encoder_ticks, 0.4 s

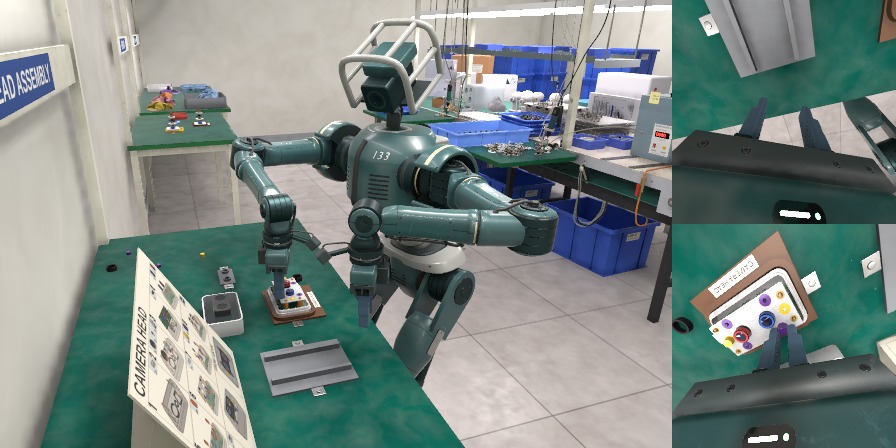R joints 96 1 -102 81 -83 80 -65, 437 71 859, 1 -1 -100, 58 81 0, 11. L joints 92 73 -89 120 -89 93 0, 378 319 897, -1 1 -100, -72 -69 0, 45. Torso joints 316. Base. Camera 951 1004 1434, -55 -75 -36, -81 59 0
3142,2054,887,2969,1107,2956,1305,11,3091,2880,1034,3410,1040,3102,2049,45,316,0,0,2048

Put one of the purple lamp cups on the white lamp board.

3140,2052,887,2964,1111,2959,1300,26,3091,2880,1034,3409,1040,3102,2049,45,316,0,0,2048
